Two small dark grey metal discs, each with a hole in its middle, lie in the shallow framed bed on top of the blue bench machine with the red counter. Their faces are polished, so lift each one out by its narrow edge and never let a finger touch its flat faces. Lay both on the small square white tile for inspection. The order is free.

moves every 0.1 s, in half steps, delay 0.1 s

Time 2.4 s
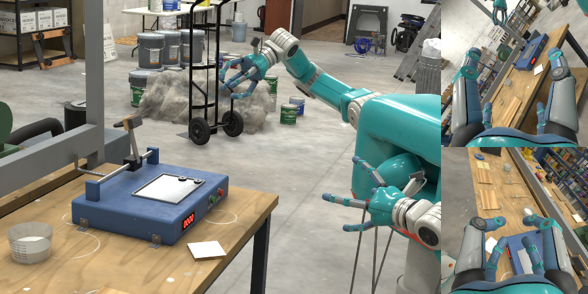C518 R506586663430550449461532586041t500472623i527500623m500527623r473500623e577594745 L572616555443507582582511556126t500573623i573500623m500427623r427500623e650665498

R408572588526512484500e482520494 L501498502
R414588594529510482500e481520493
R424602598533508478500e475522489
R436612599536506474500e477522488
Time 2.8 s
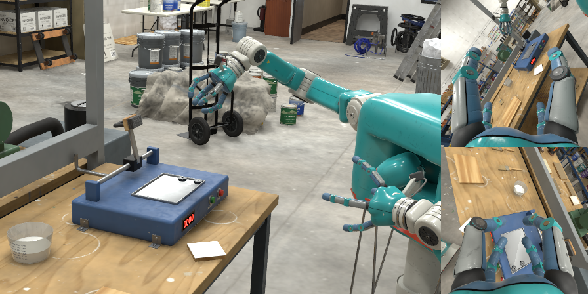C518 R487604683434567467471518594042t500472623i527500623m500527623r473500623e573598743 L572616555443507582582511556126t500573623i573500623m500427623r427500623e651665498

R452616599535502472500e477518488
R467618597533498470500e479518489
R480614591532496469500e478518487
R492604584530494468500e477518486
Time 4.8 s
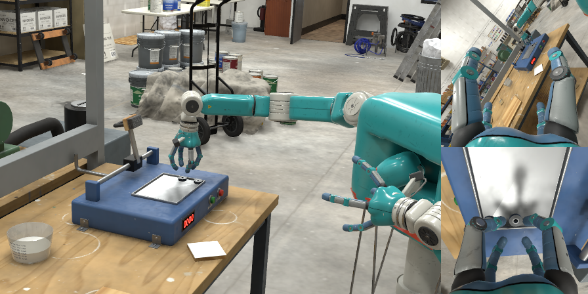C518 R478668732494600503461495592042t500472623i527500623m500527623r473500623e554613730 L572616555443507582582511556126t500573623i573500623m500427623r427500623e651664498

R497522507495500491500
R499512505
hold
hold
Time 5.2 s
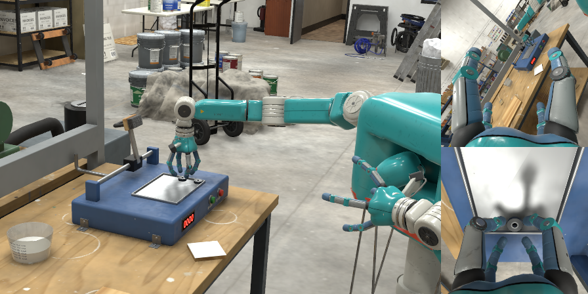C518 R477673734500600500461500592042t500472623i527500623m500527623r473500623e549616725 L572616555443507582582511556126t500573623i573500623m500427623r427500623e651664498

hold
R500498500
R499504498
R496508498502500499500
R496508498
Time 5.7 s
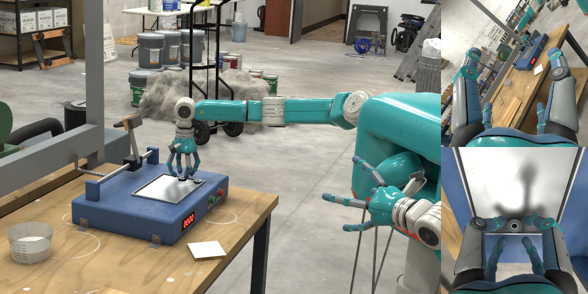C518 R477674733500600500461500592042t500472623i527500623m500527623r473500623e549616725 L572616555443507582582511556126t500573623i573500623m500427623r427500623e651664498

R499506498
R501506502
R503506501
R502496499
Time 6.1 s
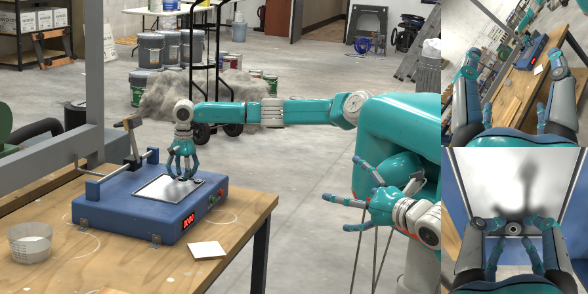C518 R476675733500600501461499592041t500472623i527500623m500527623r473500623e548617723 L572616555443507582582511556126t500573623i573500623m500427623r427500623e651664498

hold
R501498502
hold
hold
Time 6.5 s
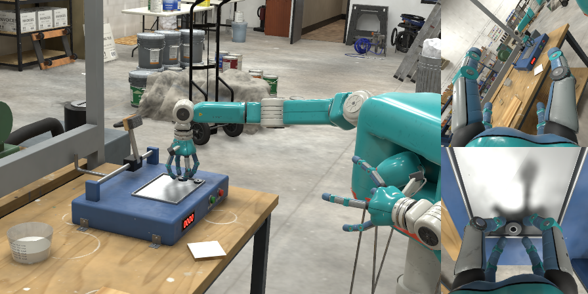C518 R476675733500600501461499592042t500472623i527500623m500528623r473500623e548617723 L572616555443507582582511556126t500573623i573500623m500427623r427500623e651664498

hold
R499498498
R499498494m500499500
R499498494
R499500494
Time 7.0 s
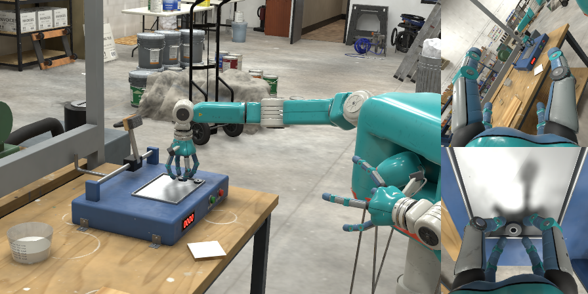C518 R476675732500600501461499592042t500472623i527500623m500527623r472500623e548617723 L572616555443507582582511556126t500573623i573500623m500427623r427500623e651664498

R500502496
R500504496r501500500
R498504497
R498504497t500503500i495500500m500496500r504500500
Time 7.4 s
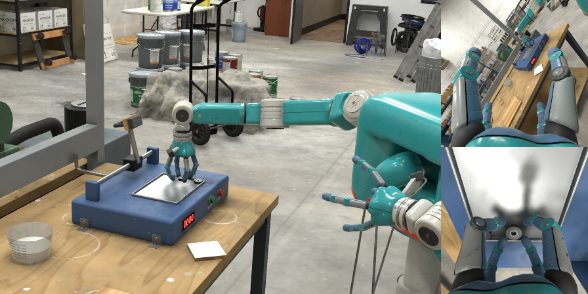C518 R476676731500600501461499592041t500472623i527500623m500527623r473500623e547617723 L572616555443507582582511556126t500573623i573500623m500427623r427500623e651664498

Rt500511500i488500500m500488500r512500500
R502502499t500511500i488500500m500488500r512500500
Rt500511501i487500500m500488500r512500500
Rt500500499i498500499m500496498r504500498
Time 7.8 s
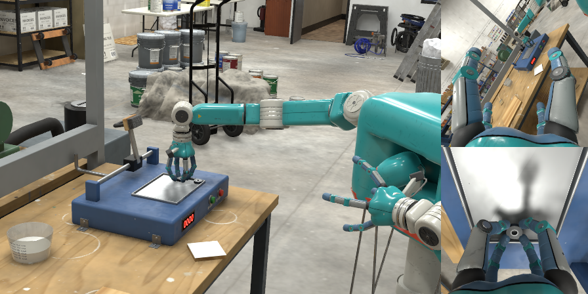C518 R475676731500600501461499592025t500482623i518500624m500520625r480500624e547617722 L572616555443507582582511556126t500573623i573500623m500427623r427500623e651664498

Rt500501498i494500496m500491495r509500495
Rt500503496i492500494m500488493r512500493
Ri493500495m500489494r511500494
Rr511500495
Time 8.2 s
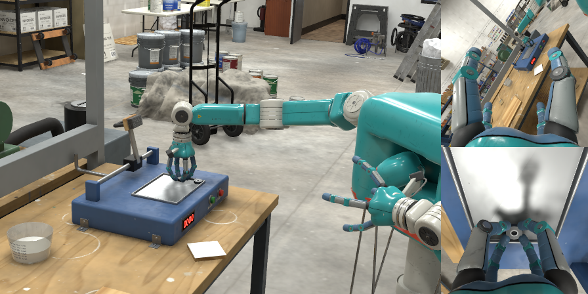C518 R475676731500600501461499592023t500483622i516500622m500519623r480500623e547617722 L572616555443507582582511556126t500573623i573500623m500427623r427500623e651664498

R502498499i494500497
R502486496t500502499
R503470489499500503500t500501500i496500499m500491497r509500497
R508456467503498510500i498500499m499493497r508500497
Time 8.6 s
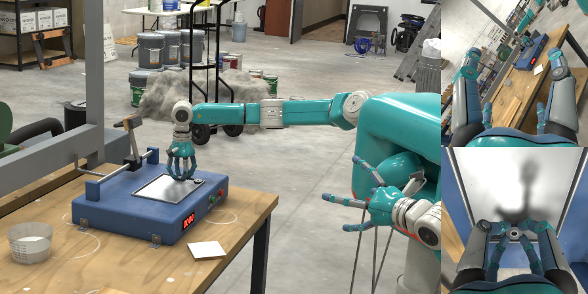C518 R475675730500600501461499592023t500483621i516500622m500519623r480500623e547617722 L572616555443507582582511556126t500573623i573500623m500427623r427500623e651664498

R515452444506496517500m499492497
R522458424507496524500t500501500i497500499m499492497
R524466408509494527500m499492497e543488537
R527474397508490533500t500501499i496500499m499492497r509500496e535498528
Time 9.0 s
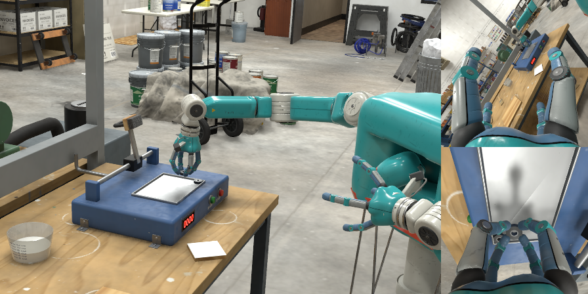C518 R479666717486599506459489591024t500482622i517500622m500520623r480500623e555614731 L572616555443507582582511556126t500573623i573500623m500427623r427500623e651664498

R528482392506490534500m499492497
R528490392503488528500m499492497
R526496393499488522500m499492497
R525502394496488512500m499492497
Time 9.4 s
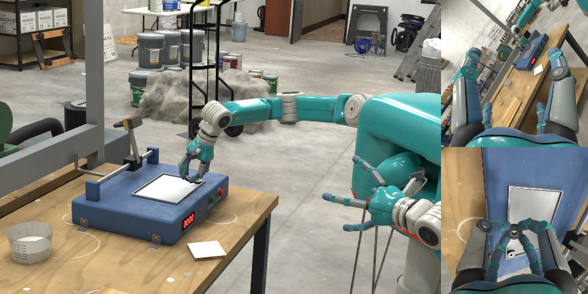C518 R484663694464593508456475586024t500482621i517500622m500520623r480500623e560614735 L572616555443507582582511556126t500573623i573500623m500427623r427500623e651665498

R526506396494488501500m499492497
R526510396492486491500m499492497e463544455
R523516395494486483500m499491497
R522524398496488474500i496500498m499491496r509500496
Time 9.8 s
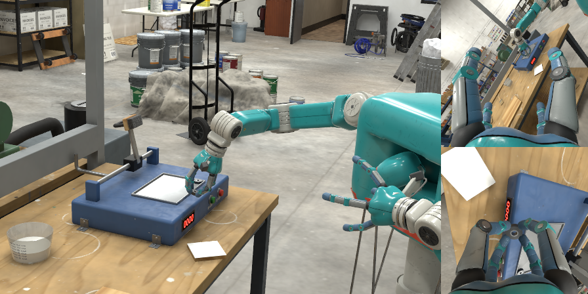C518 R490665670464593500448480583024t500482621i517500622m500520623r480500623e555621728 L572616555443507582582511556126t500573623i573500623m500427623r427500623e651664498

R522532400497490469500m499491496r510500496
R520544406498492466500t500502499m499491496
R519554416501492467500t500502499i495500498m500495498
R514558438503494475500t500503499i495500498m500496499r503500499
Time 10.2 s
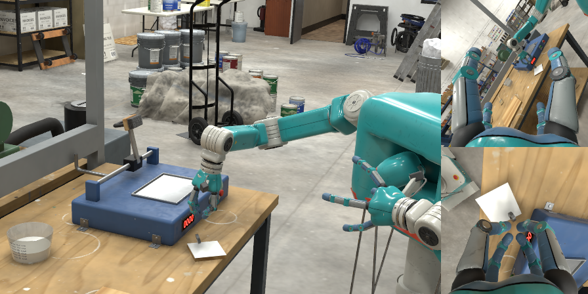C518 R494674649487599497439494579015t500484621i514500621m500512620r488500620e544630712 L572616555443507582582511556126t500573623i573500623m500427623r427500623e651664498

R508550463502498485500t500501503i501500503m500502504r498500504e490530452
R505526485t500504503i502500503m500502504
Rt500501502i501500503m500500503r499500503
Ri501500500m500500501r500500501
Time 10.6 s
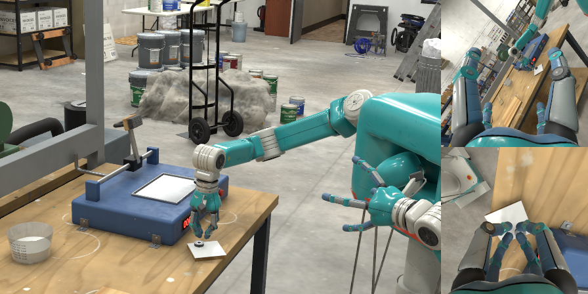C518 R496683642497600499437499578012t500487623i513500623m500513623r487500623e540635701 L572616555443507582582511556126t500573623i573500623m500427623r427500623e651665498

R501498502500500500500t500501499i498500499m500497499r503500499
R499504510500498500500t500497499i502500499m500503499r498500499
R495508519500492500500t500490500i510500501m500511500r490500500
R496508524502484499500t500486501i515500501m500516501r484500501
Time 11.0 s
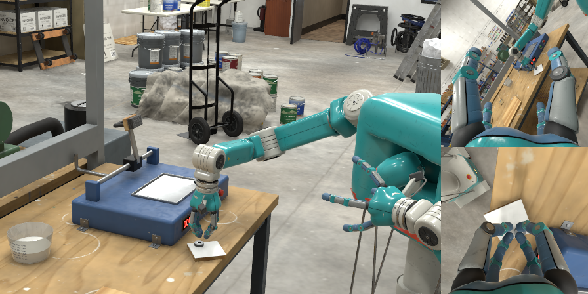C518 R496684643497600499436499577013t500485622i513500622m500512623r487500622e541635702 L572616555443507582582511556126t500573623i573500623m500427623r427500623e651664498

R498506520502474499500
R497508518502468499500t500494500m500508500r492500500
R496510516501466497500
R497508514501468497500
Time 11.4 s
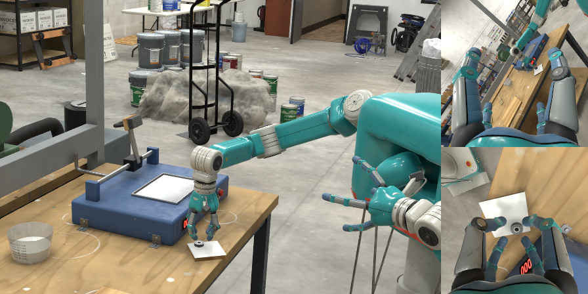C518 R495686648498600499422499563040t500473623i527500623m500526623r473500623e541634704 L572616555443507582582511556126t500573623i573500623m500427623r427500623e651664498

R499508510502474499500
R499510510502484499500
R500510507500490500500
hold
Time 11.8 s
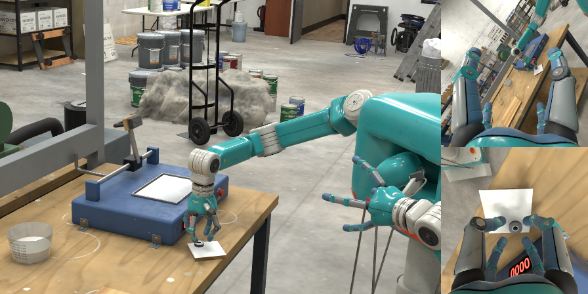C518 R494689650500600500413500549042t500472623i527500623m500528623r473500623e541633705 L572616555443507582582511556126t500573623i573500623m500427623r427500623e651664498

hold
R502498499500500500500
R501500502
R498504504
R496506505
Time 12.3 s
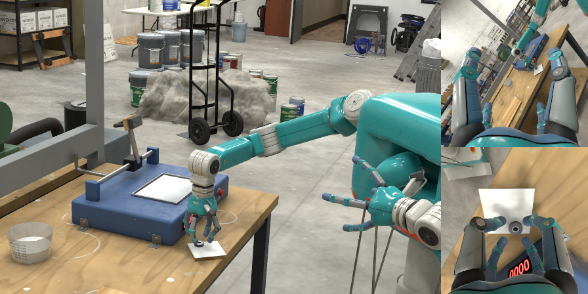C518 R494689650500600500412500547042t500472623i527500623m500528623r472500623e542633705 L572616555443507582582511556126t500573623i573500623m500427623r427500623e651664498

R498506504
R499506503502500499500
R499508503
R501508502500500500500
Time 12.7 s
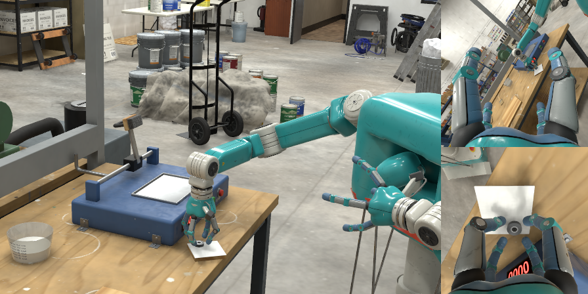C518 R494691651500600500412500547042t500472623i527500623m500528623r472500623e542634705 L572616555443507582582511556126t500573623i573500623m500427623r427500623e651664498

R501508502
R500508500
R502508499
R503506501
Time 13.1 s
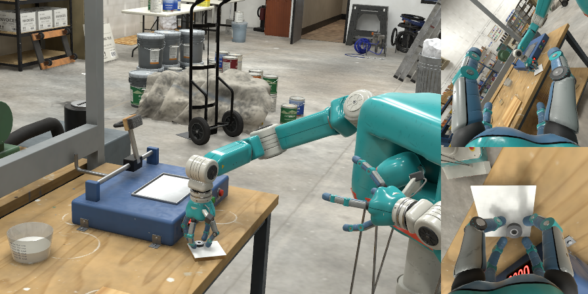C518 R493694651500600500412500547042t500472623i527500623m500528623r472500623e542634704 L572616555443507582582511556126t500573623i573500623m500427623r427500623e651664498

R501498502
hold
hold
hold
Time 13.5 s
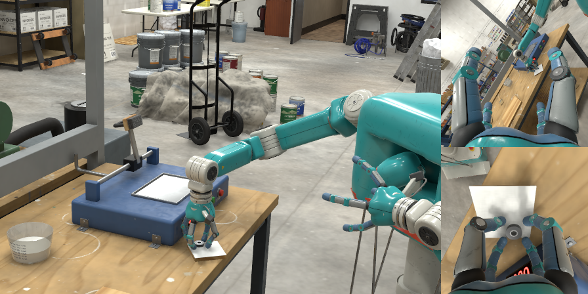C518 R493694651500600500412500547042t500472623i527500623m500527623r472500623e542635704 L572616555443507582582511556126t500573623i573500623m500427623r427500623e651664498

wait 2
R503498501t500502500i498500500m500498500r502500500
Rt500510500i490500500m500489500r510500500
Rt500512500i489500500m500488500r511500500
Rt500507500i493500500m500493500r507500500
Rt500504498i493500497m500493497r507500497
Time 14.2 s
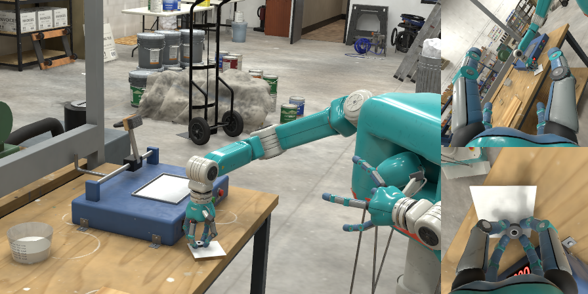C518 R493694651500600500412500547024t500482623i519500623m500519623r480500623e542634704 L572616555443507582582511556126t500573623i573500623m500427623r427500623e651664498

Rt500506496i490500495m500490495r510500495
Rt500506497i491500496
R500498500i493500497
R502496499
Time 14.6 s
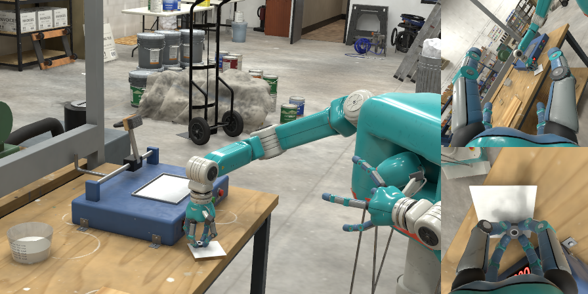C518 R493694651500600500412500547022t500483622i517500622m500518622r482500622e542635704 L572616555443507582582511556126t500573623i573500623m500427623r427500623e651664498

R502488496r508500497
R504480491
R507478477
R510482463
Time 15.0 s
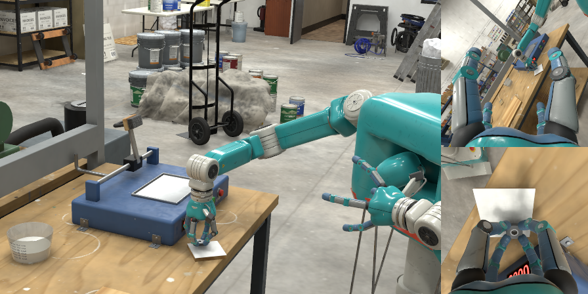C518 R494692650500600500412500547022t500483622i517500622m500518622r482500623e541634704 L572616555443507582582511556126t500573623i573500623m500427623r427500623e651664498

R512494458
R512508462
R509512476498500501500
R504512488
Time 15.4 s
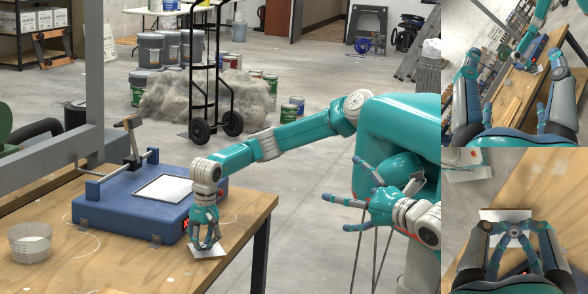C518 R496692641500600500412500547022t500483622i517500622m500518622r482500623e540635699 L572616555443507582582511556126t500573623i573500623m500427623r427500623e651664498

R502508496
R500504500t500504498i495500498m500494497r507500497
R501502502t500501499i498500499m500498499r502500499
Rt500499500i501500500m500501500r499500500
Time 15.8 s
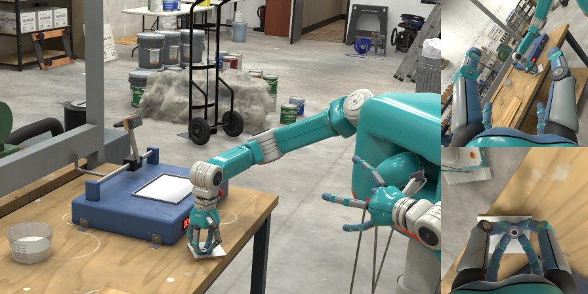C518 R496694640500600500412500547022t500482622i517500622m500518622r482500623e540636698 L572616555443507582582511556126t500573623i573500623m500427623r427500623e651664498

Rt500498500i502500500m500502500r498500500
Rt500497500i503500500m500503500r496500500
Rt500496500i504500500m500504500r496500500
Ri503500500r496500500
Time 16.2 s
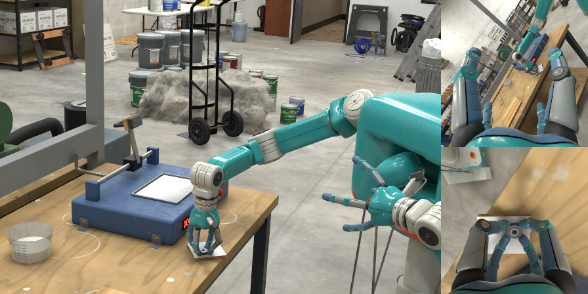C518 R496694640500600500412500547027t500480622i520500622m500520622r479500622e540636698 L572616555443507582582511556126t500573623i573500623m500427623r427500623e651664498

Rm500503500r497500500
hold
hold
R501482502
R500464504499502503500
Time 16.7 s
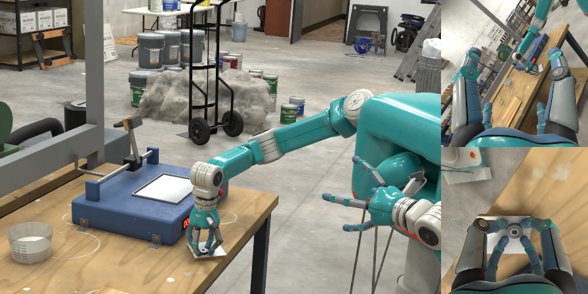C518 R496694640500600500412500547032t500477622i522500622m500523622r476500622e540636698 L572616555443507582582511556126t500573623i573500623m500427623r427500623e651664498

R499440514498506508500t500499500i501500500
R499426529498510515500t500497501i504500501m500503501r498500501e508474544
R498422550496514524500t500497501r497500501e522474564
R498426569494518529500
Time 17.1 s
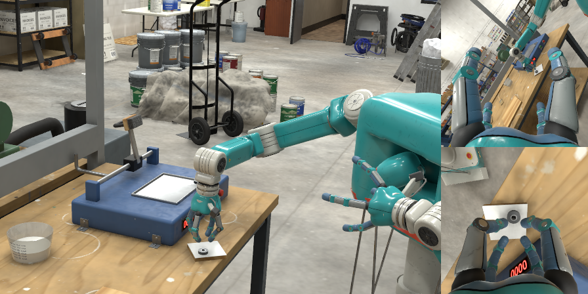C518 R496683644494600499414495551034t500476623i523500622m500524622r476500622e540632704 L572616555443507582582511556126t500573623i573500623m500427623r427500623e651665498

R495436580495520531500t500498500
R493448586497522530500t500499500i501500500
R492458591498524527500
R492464598499526522500
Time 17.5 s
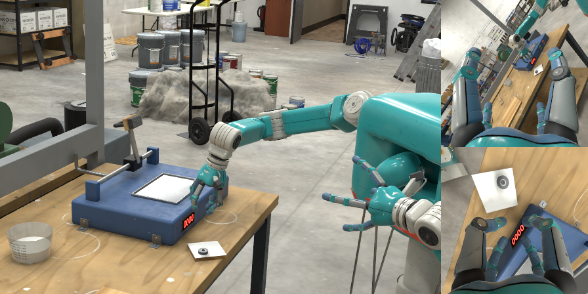C518 R494669660471596498426479564039t500473623i526500623m500526623r474500623e549624722 L572616555443507582582511556126t500573623i573500623m500427623r427500623e651664498

R490470604501528513500
R489476605500528504500e542456542
R487484606499528494500
R486490609497528483500
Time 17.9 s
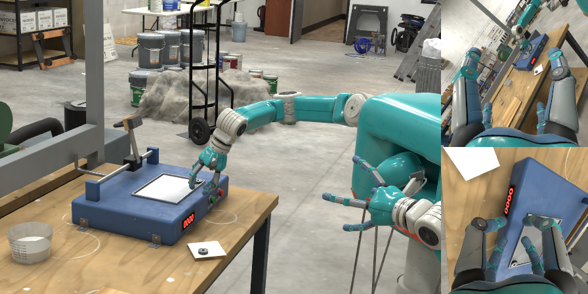C518 R492663683461592505443472577039t500473623i526500623m500526623r473500623e560613735 L572616555443507582582511556126t500573623i573500623m500427623r427500623e651664498

R487494606494526475500
R488500603492522472500
R488508601491518470500
R487516599490516471500
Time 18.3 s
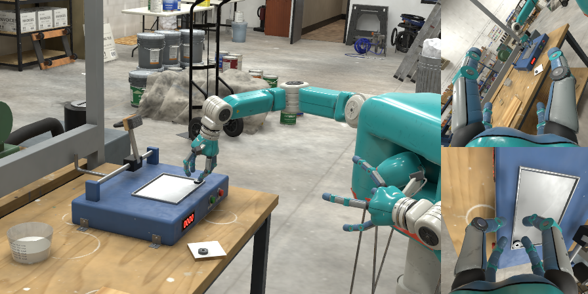C518 R489662706478597507455484588039t500473623i526500623m500526623r473500623e563606738 L572616555443507582582511556126t500573623i573500623m500427623r427500623e651664498

R490524583490512476500
R494530567493508481500
R496530544497504488500
R499526522499500494500
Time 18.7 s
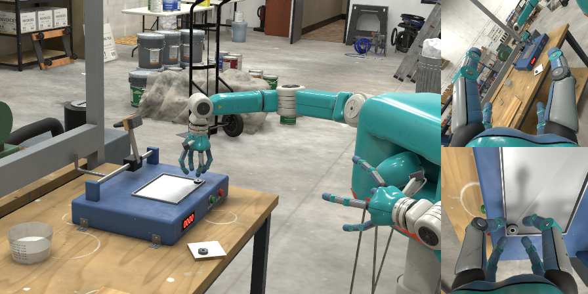C518 R487668724497600501462498592039t500473623i526500623m500526623r473500623e560609735 L572616555443507582582511556126t500573623i573500623m500427623r427500623e651664498

R500514507
R501502502
hold
hold
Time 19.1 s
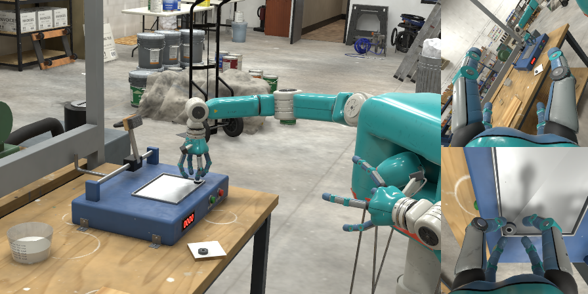C518 R486672727500600500462500592039t500473623i526500623m500526623r473500623e558612734 L572616555443507582582511556126t500573623i573500623m500427623r427500623e651664498

Rt500499500i501500500m500501500
R504500502
R508502505
R510502505
R509502504
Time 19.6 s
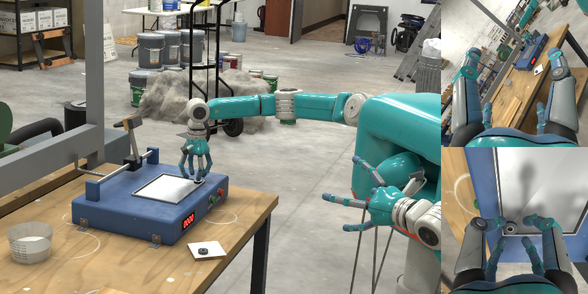C518 R487672727500600500462500592041t500473623i527500623m500527623r473500623e559612734 L572616555443507582582511556126t500573623i573500623m500427623r427500623e651664498

R507506503
R504508502
R503508501
R503506501
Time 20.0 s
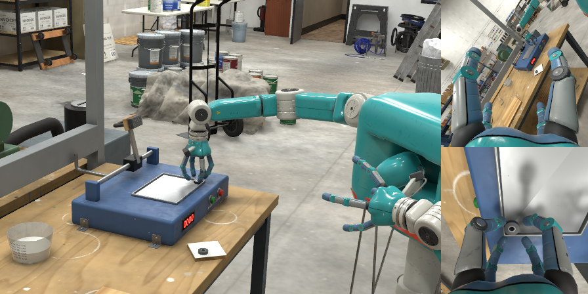C518 R488674728500600500462500592041t500473623i527500623m500527623r473500623e560612735 L572616555443507582582511556126t500573623i573500623m500427623r427500623e651664498

R500506500
R500506500
R500498500
hold
Rr499500500
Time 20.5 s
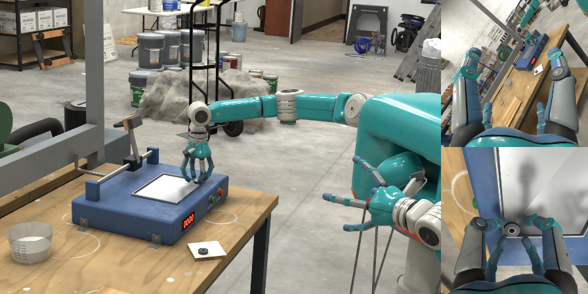C518 R488675728500600500462500592041t500473623i527500623m500527623r473500623e560612735 L572616555443507582582511556126t500573623i573500623m500427623r427500623e651664498

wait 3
R498498497
R492498495
R492500495
R493500497
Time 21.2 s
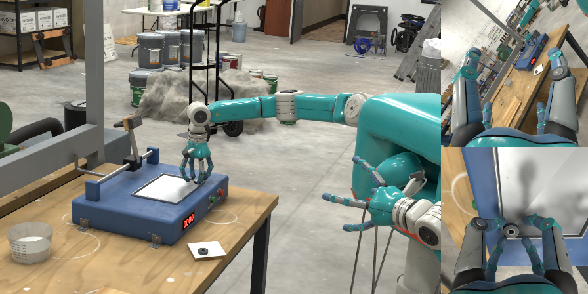C518 R488675727500600500462500592041t500473623i527500623m500527623r473500623e559613734 L572616555443507582582511556126t500573623i573500623m500427623r427500623e651664498

R493502497
R493504497r501500500
R495504499
R495502499t500504500i496500500m500496500r504500500
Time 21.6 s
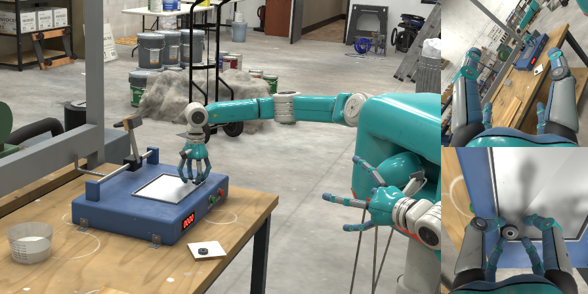C518 R486676727500600500462500592041t500473623i527500623m500527623r472500623e558614733 L572616555443507582582511556126t500573623i573500623m500427623r427500623e651664498

Rt500512500i488500500m500488500r511500500
R500500500t500512500i488500500m500488500r512500500
Rt500512500i487500500m500488500r512500500
Rt500502498i497500498m500496498r503500498
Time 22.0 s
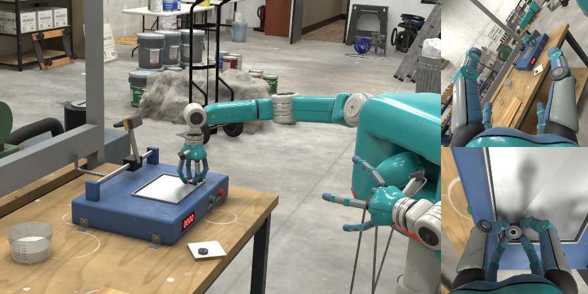C518 R485676726500600500462500592024t500482623i519500624m500519624r480500623e557614732 L572616555443507582582511556126t500573623i573500623m500427623r427500623e651664498

Rt500504496i494500495m500491494r507500495
Rt500506495i492500494m500489493r509500494
Rt500506497i493500496m500491495
hold
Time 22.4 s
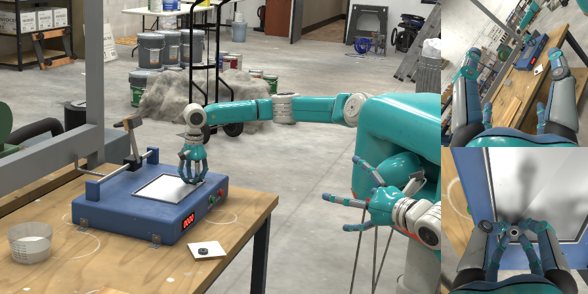C518 R485676726500600500462500592022t500483622i517500622m500518622r482500622e557614732 L572616555443507582582511556126t500573623i573500623m500427623r427500623e651664498

R502496499r508500497
R502484496
R503468489502500503500
R507454470505500511500
R513448445506500517500
